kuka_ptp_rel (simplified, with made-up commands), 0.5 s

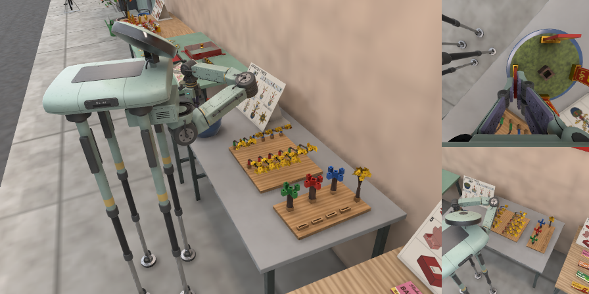R joints -20 107 -78 121 -70 91 -8, 270 396 185, 0 1 -100, 49 87 1, 4. Torso joints 600. Base. Camera 372 -1325 1070, 1 83 -56, 99 -7 -8

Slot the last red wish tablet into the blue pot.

PTP_REL {A1 -0.20, A2 -0.65, A3 -0.99, A4 0.04, A5 -0.58, A6 -0.56, A7 -0.07}
GRIP(0.0)
